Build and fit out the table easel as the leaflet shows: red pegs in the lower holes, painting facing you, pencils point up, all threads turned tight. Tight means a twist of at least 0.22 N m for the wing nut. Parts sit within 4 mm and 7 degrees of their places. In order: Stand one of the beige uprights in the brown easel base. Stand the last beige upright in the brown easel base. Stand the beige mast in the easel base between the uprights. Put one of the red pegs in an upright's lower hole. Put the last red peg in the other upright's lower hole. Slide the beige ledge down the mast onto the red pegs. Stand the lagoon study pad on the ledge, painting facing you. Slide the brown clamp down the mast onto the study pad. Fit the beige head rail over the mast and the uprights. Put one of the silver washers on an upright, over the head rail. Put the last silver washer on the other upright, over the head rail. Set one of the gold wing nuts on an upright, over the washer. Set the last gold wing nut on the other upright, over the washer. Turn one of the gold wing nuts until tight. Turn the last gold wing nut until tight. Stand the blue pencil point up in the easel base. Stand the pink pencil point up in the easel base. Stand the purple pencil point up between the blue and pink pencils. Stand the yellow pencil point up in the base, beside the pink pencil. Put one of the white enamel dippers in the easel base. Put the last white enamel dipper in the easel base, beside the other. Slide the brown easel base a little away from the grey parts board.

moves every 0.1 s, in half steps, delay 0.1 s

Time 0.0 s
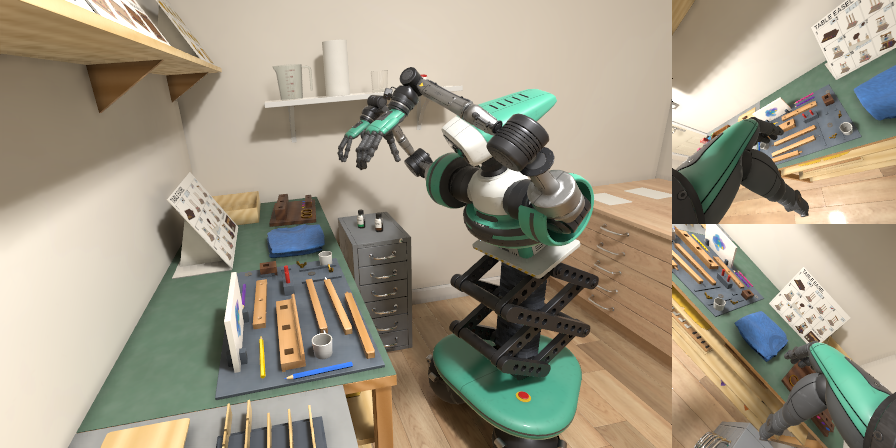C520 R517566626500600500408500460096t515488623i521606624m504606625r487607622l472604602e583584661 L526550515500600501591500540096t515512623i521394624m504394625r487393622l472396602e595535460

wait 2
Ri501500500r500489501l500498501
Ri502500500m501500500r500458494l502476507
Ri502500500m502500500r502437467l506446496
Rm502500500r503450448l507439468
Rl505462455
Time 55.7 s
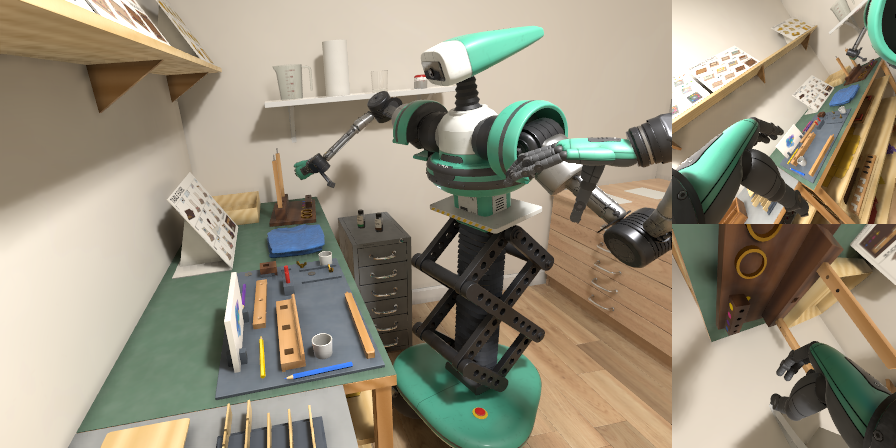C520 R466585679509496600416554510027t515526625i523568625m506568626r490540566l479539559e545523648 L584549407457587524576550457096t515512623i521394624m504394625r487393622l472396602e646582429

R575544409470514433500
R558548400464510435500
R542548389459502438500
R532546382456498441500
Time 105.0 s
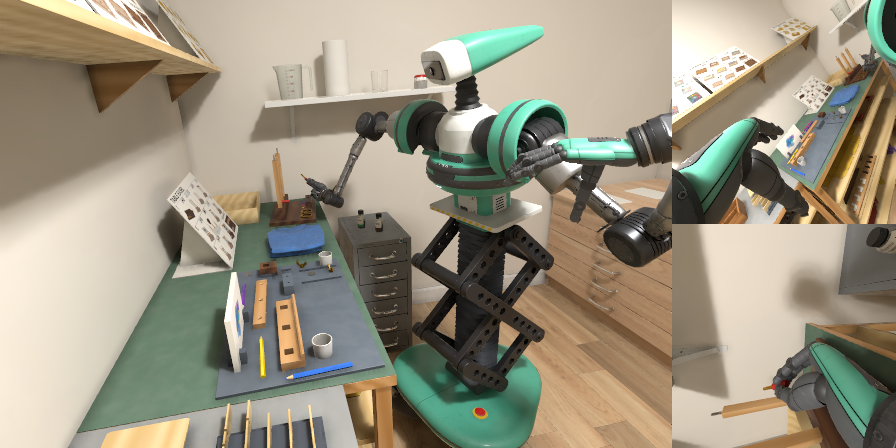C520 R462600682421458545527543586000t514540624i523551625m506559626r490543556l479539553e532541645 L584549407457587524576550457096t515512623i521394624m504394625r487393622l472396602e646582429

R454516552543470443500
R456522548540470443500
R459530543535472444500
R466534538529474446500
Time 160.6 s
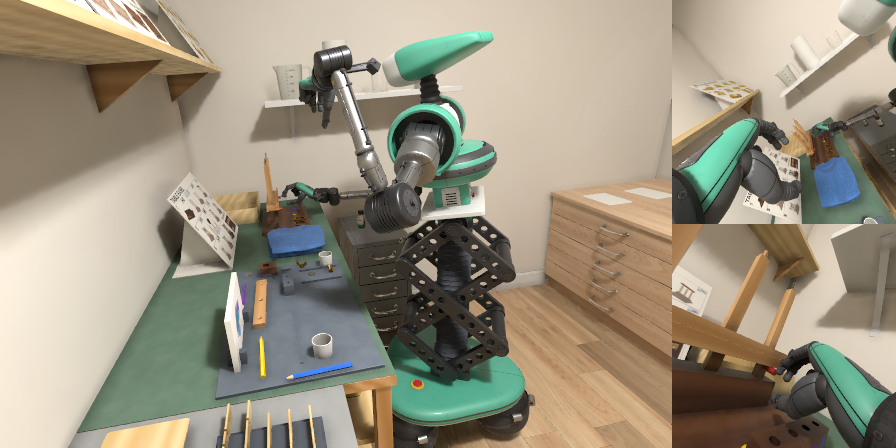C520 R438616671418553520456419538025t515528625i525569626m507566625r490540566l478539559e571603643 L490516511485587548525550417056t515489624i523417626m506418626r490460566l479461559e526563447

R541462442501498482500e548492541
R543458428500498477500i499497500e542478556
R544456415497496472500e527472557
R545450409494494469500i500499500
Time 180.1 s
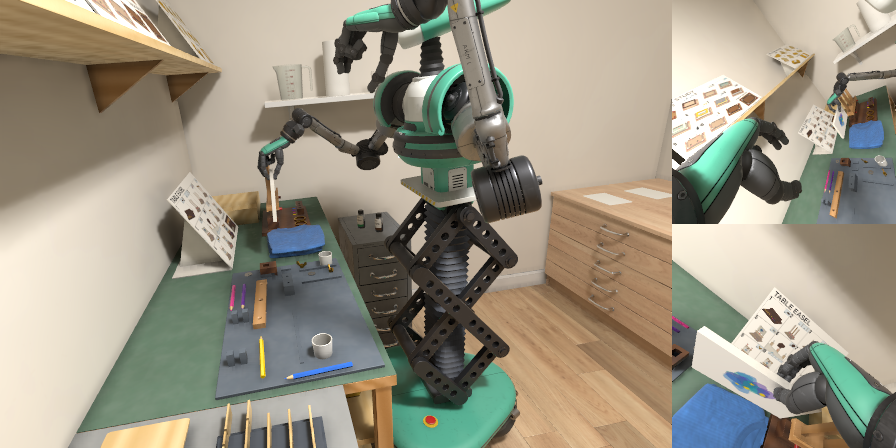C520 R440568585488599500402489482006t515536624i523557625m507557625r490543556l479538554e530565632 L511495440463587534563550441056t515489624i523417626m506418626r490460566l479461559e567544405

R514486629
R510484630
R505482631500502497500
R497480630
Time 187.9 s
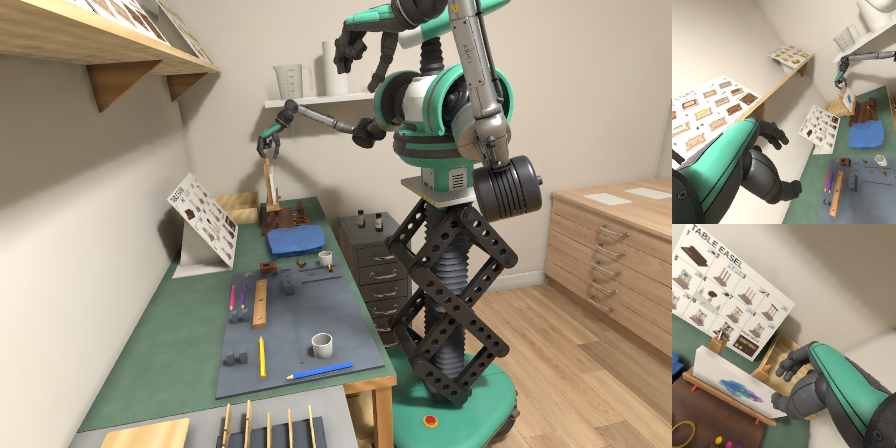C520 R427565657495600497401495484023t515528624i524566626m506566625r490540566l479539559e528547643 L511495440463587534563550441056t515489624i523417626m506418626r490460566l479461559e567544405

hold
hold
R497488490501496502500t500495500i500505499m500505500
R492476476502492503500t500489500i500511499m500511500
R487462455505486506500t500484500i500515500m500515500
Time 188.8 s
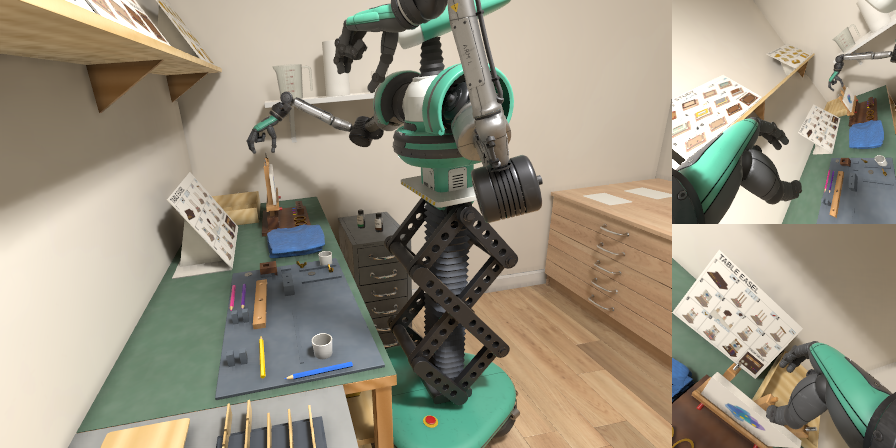C520 R423555641491600499405491469061t515509624i524585625m507585625r490540566l479539559e525545643 L511495440463587534563550441056t515489624i523417626m506418626r490460566l479461559e567544405

R513506370495472494500
R527534375494476489500
R536552381496482485500
R540570390498486481500
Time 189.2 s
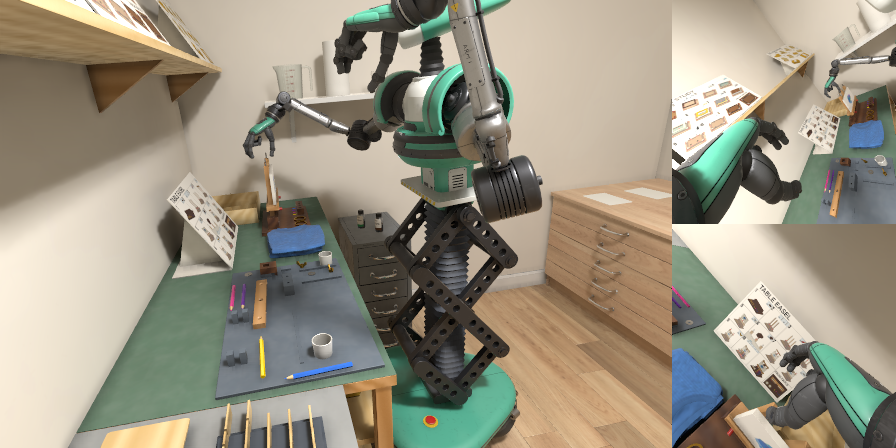C520 R428559612498600496413496451062t515508624i524586625m507586625r490540566l479539559e522550639 L511495440463587534563550441056t515489624i523417626m506418626r490460566l479461559e567544405

R539580399502490479500
R534590402507494480500
R527592402513498480500
R512590399516506485500
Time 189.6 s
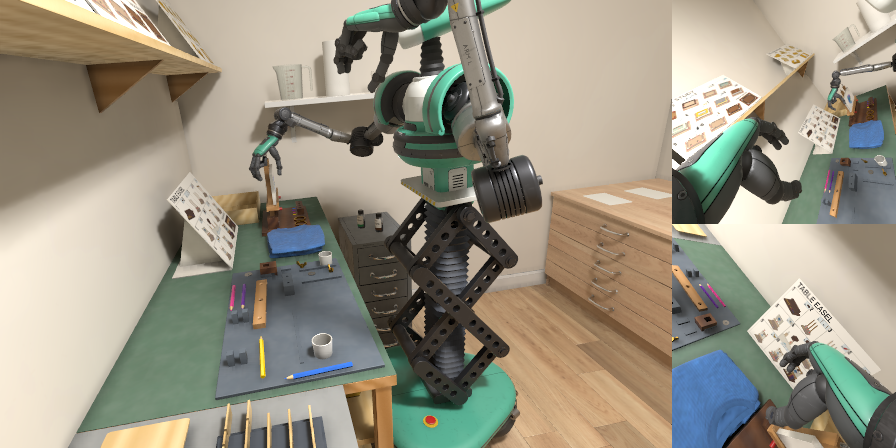C520 R436576592512599502416511448062t515508624i524586625m507586625r490540566l479539559e522555635 L511495440463587534563550441056t515489624i523417626m506418626r490460566l479461559e567544405

R500586393520514490500
R488576384519520498500
R482566379518524507500
R481558377511526512500
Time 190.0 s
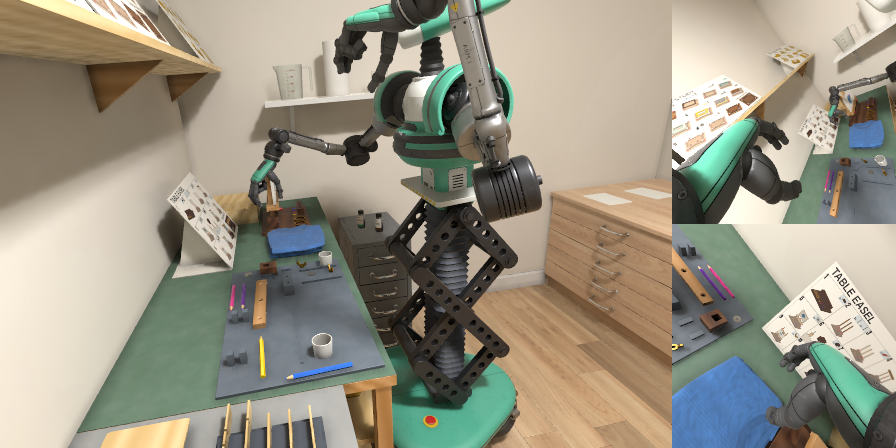C520 R435592570516598513410520461062t515508624i524586625m507586625r490540566l479539559e514563623 L511495440463587534563550441056t515489624i523417626m506418626r490460566l479461559e567544405

R485556376505526516500
R494558378498522517500
R502562382493520518500
R510564393489516516500
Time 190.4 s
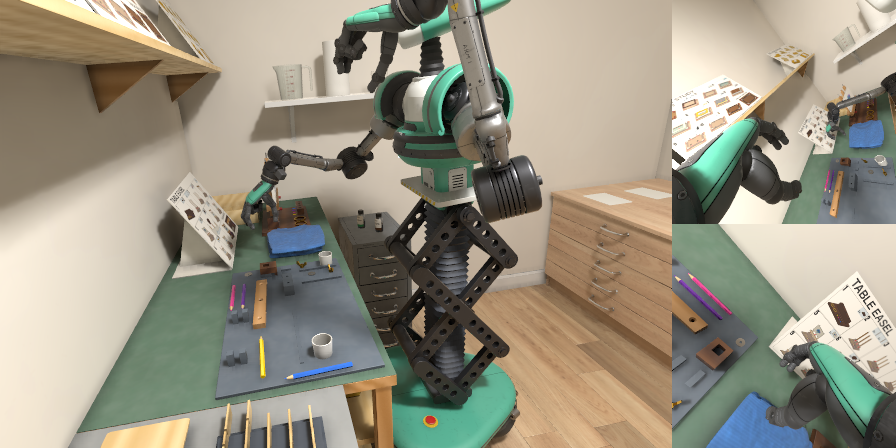C520 R433602548509599513404512474063t515508624i524586625m507586625r490540566l479539559e511569610 L511495440463587534563550441056t515489624i523417626m506418626r490460566l479461559e567544405

R515562404487510512500
R519556421487506510500
R518548437488504507500
R517536455491504504500
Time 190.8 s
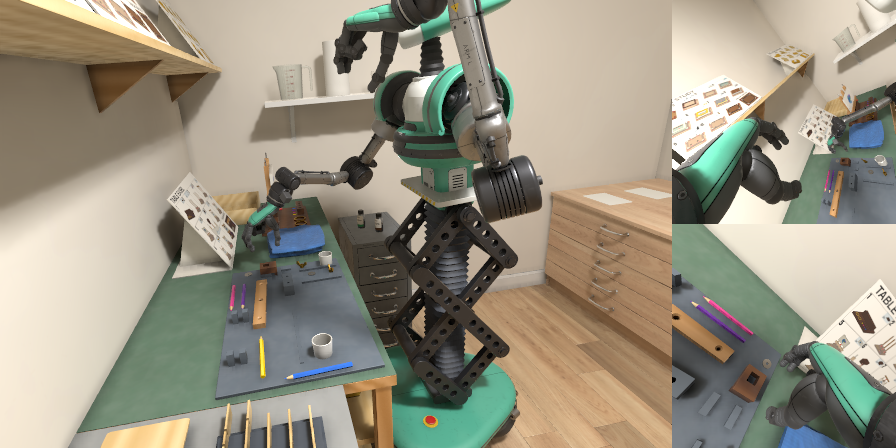C520 R436614529502600504402503480063t515508624i524586625m507586625r490540566l479539559e514576598 L511495440463587534563550441056t515489624i523417626m506418626r490460566l479461559e567544405

R513526470494502502500
R506514485
R501504494498500501500
R500500500
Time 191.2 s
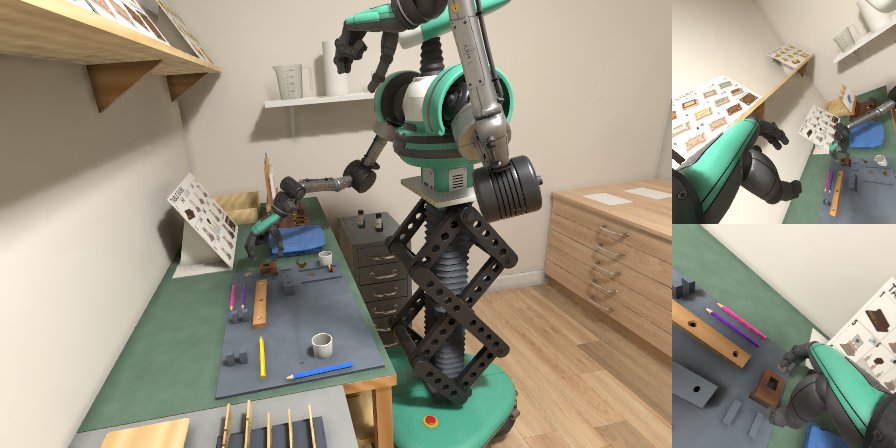C520 R438618524500600500402500481063t515508624i524586625m507586625r490540566l479539559e516579594 L511495440463587534563550441056t515489624i523417626m506418626r490460566l479461559e567544405

hold
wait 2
R500506500
R499516498
R498524497
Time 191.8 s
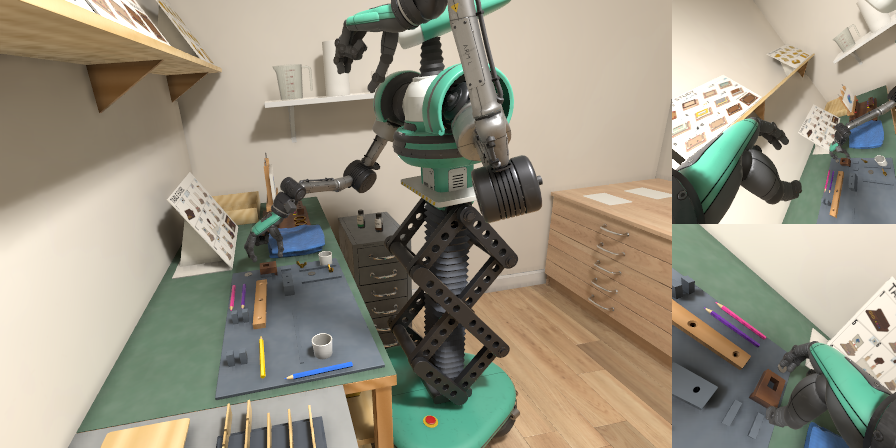C520 R438620524500600500402500481063t515508624i524586625m507586625r490540566l479539559e516579594 L511495440463587534563550441056t515489624i523417626m506418626r490460566l479461559e567544405

R498528497
R499528498
R500524500
R501518502
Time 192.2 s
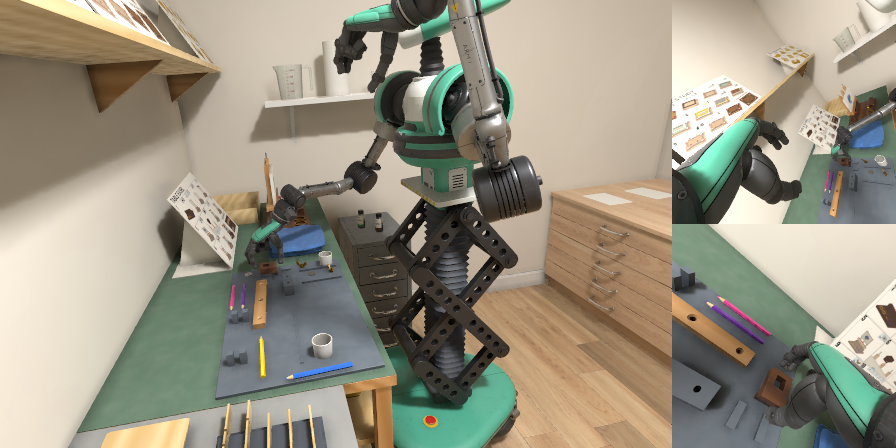C520 R438625523500600500402500481063t515508624i524586625m507586625r490540566l479539559e517579593 L511495440463587534563550441056t515489624i523417626m506418626r490460566l479461559e567544405

R501512502
R500506500
hold
hold
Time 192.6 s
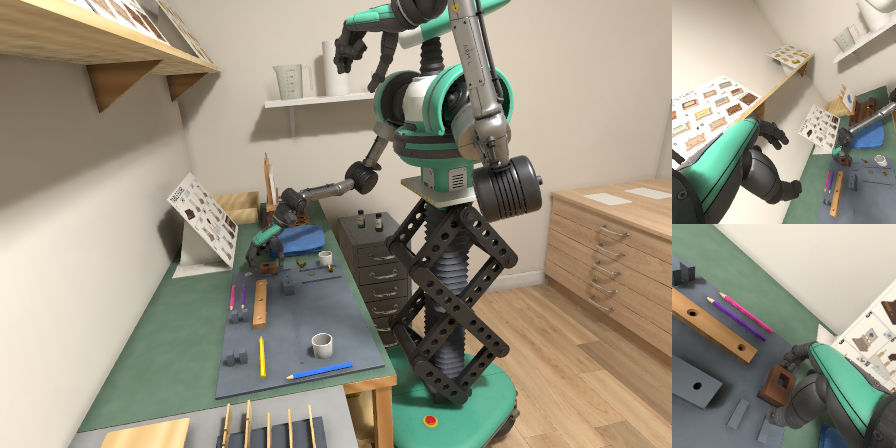C520 R438627523500600500402500481063t515508624i524586625m507586625r490540566l479539559e518580593 L511495440463587534563550441056t515489624i523417626m506418626r490460566l479461559e567544405

hold
Rt500506500i500494500m500495500
hold
Ri500495500m500495500
Rt500504500i500495500m500495500
Rt500504500i500495500m500495500
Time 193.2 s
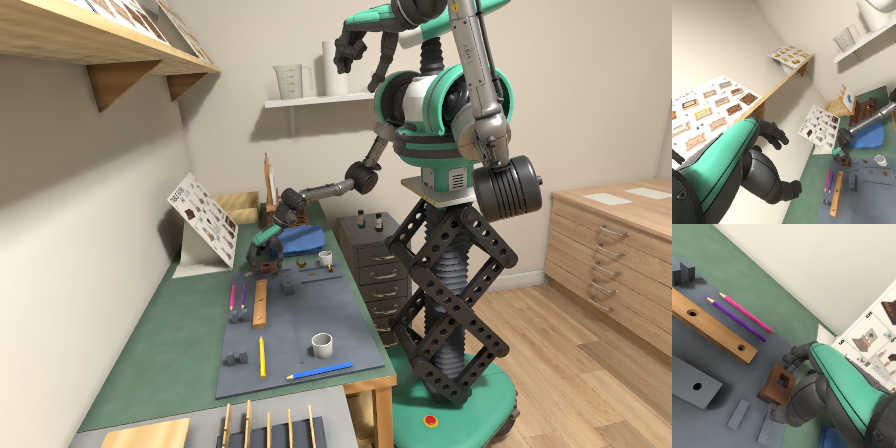C520 R438627523500600500402500481052t515513624i524580625m506581625r490540566l479539559e518580593 L511495440463587534563550441056t515489624i523417626m506418626r490460566l479461559e567544405

Ri500495500m500495500
Rt500501500i499500500m500499500
Rt501507499i499498500m500498499r500500499
Rt501513498i499495499m500496498r500500497l501500497
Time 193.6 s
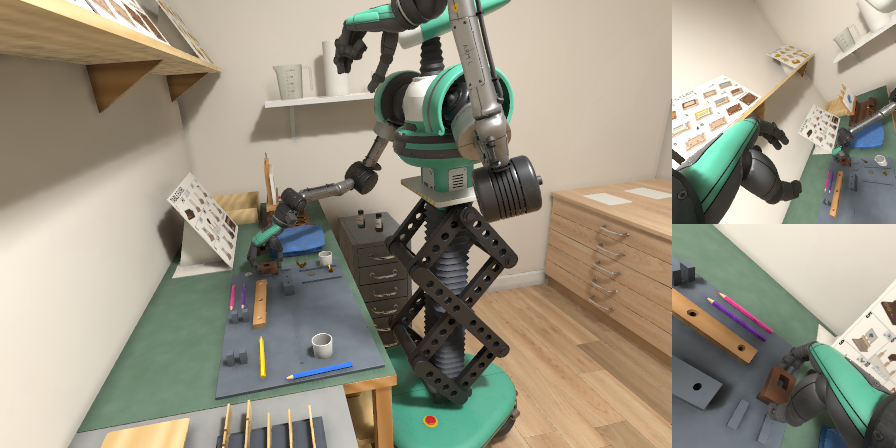C520 R438627523500600500402500481048t515514625i524577625m507577625r490540566l479539559e518580593 L511495440463587534563550441056t515489624i523417626m506418626r490460566l479461559e567544405

Rt501515497i500493499m500494498
R500496500t501513498r500500497
R500490500t501514498i500492499m499492499r500500497l501500498
R500478500l501500498
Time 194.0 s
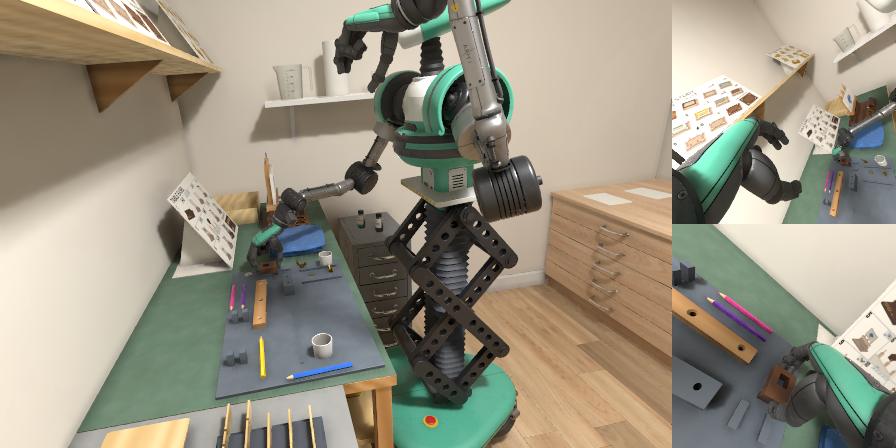C520 R438627523500600500402500481046t515516624i524577625m507578625r490540563l479539556e518580593 L511495440463587534563550441056t515489624i523417626m506418626r490460566l479461559e567544405

R500468500r500500497l500500498
R500462500i499492499l500500498
R500462500r500501497l500500498
R500466500e489492506
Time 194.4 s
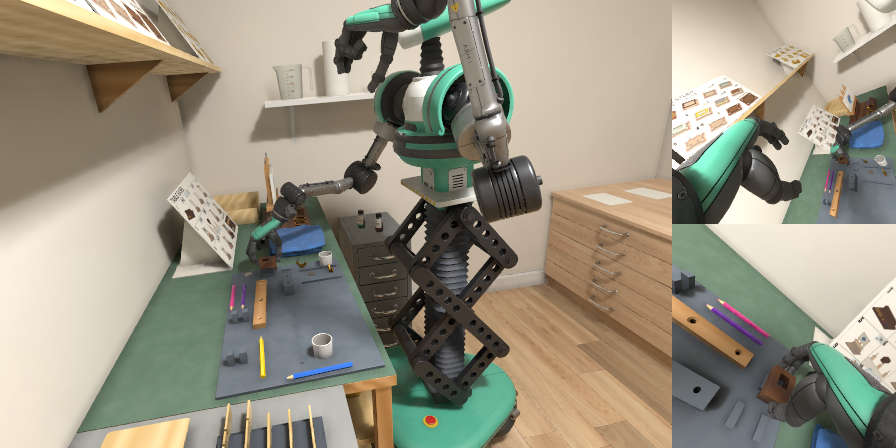C520 R438621523500600500402500481046t515516624i524577625m506577625r490540560l479539554e517579593 L511495440463587534563550441056t515489624i523417626m506418626r490460566l479461559e567544405

R500474500t500515498r500501498l500501498
R500484503
R500492500
Rr499501499l500501499
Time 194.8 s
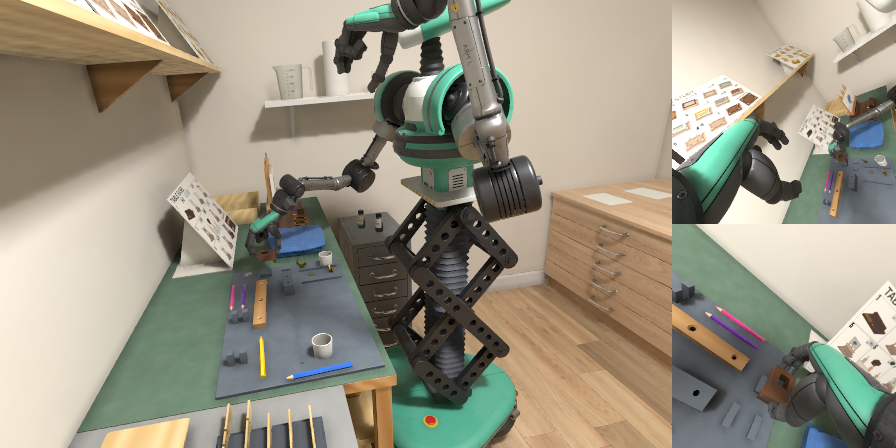C520 R438616524500600500402500481046t515516624i524577625m506577625r490541557l479540552e515578594 L511495440463587534563550441056t515489624i523417626m506418626r490460566l479461559e567544405

hold
hold
hold
R500486507
R499470516
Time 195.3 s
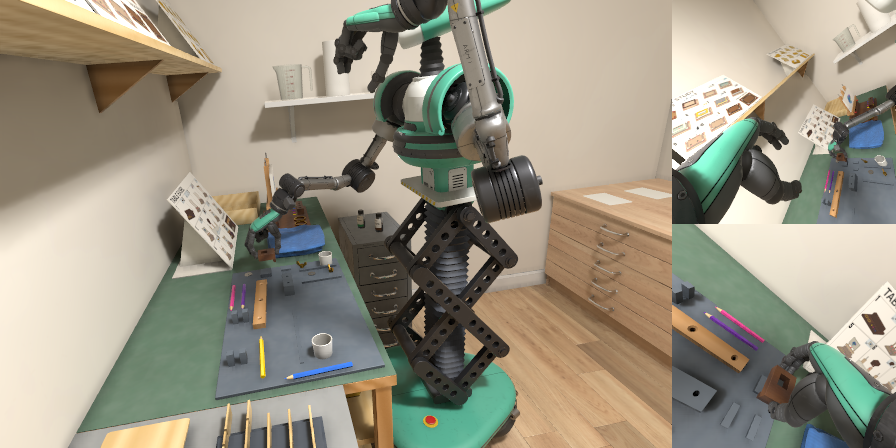C520 R438616523500600500402500481046t514516624i524577625m506577625r490542556l478541551e515578594 L511495440463587534563550441056t515489624i523417626m506418626r490460566l479461559e567544405

R496450531
R493438545
R491422564
R490410577
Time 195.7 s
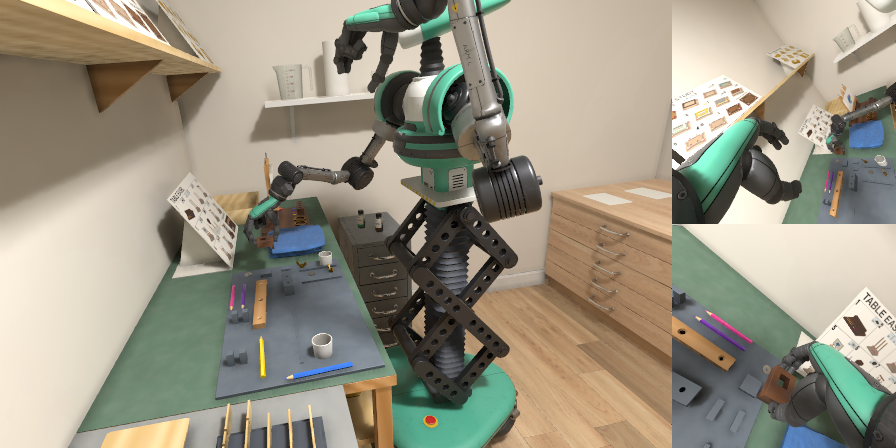C520 R436603532500600500402500481046t514516624i524577625m506577625r490542556l478541551e514575600 L511495440463587534563550441056t515489624i523417626m506418626r490460566l479461559e567544405

R487404587
R488408591500500497500
R489412596500502497500
R488414598
